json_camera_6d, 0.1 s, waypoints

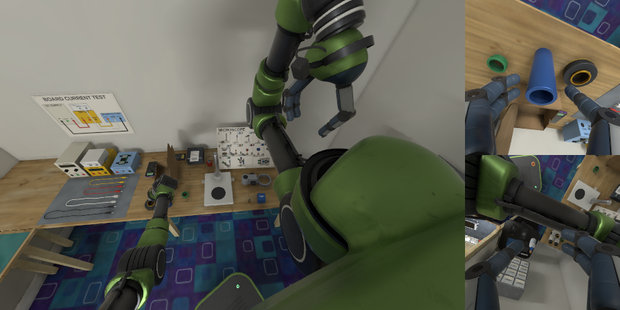R 158 -71 337, 0 68 73, -59 -59 55, 55, tips 0 -37 145, 12 35 147, -12 35 147. L -394 240 928, -12 40 91, -94 26 -24, 66, tips 0 42 145, 12 -41 146, -12 -41 146. Base. Camera 1707, 0 -68 -74
{"right": {"position": [0.158, -0.071, 0.337], "rotation": [-0.808, 0.432, -0.400, -0.589, -0.592, 0.550], "gripper": 0.055, "thumb": [0.000, -0.037, 0.145], "index": [0.012, 0.035, 0.147], "middle": [-0.012, 0.035, 0.147]}, "left": {"position": [-0.394, 0.240, 0.928], "rotation": [0.331, 0.880, -0.341, -0.936, 0.259, -0.240], "gripper": 0.066, "thumb": [0.000, 0.042, 0.145], "index": [0.012, -0.041, 0.146], "middle": [-0.012, -0.041, 0.146]}, "base": [0.000, 0.000, 0.000]}

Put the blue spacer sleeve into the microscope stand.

{"right": {"position": [0.158, -0.071, 0.337], "rotation": [-0.808, 0.433, -0.399, -0.589, -0.592, 0.550], "gripper": 0.055, "thumb": [0.000, -0.037, 0.145], "index": [0.012, 0.036, 0.147], "middle": [-0.012, 0.036, 0.147]}, "left": {"position": [-0.394, 0.240, 0.928], "rotation": [0.341, 0.876, -0.341, -0.932, 0.267, -0.247], "gripper": 0.056, "thumb": [0.000, 0.037, 0.145], "index": [0.012, -0.036, 0.146], "middle": [-0.012, -0.036, 0.146]}, "base": [0.000, 0.000, 0.000]}
